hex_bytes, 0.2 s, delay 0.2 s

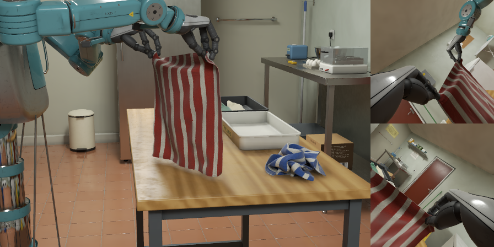R 56 110 1338, 40 87 30, 69 -50 53, 0, tips 15 41 125, 22 50 125, 3 46 124. L -95 121 1534, 67 71 -21, -68 70 21, 0, tips 9 -50 121, 20 -38 121, 4 -56 128. Base. Camera 437, 0 21 98, 100 1 0

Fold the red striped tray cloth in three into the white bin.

7FF83690E800800800FFF80080080080080080080080080076C83C8DA7E37DC7E7FFF800800800800800800800800800800800800
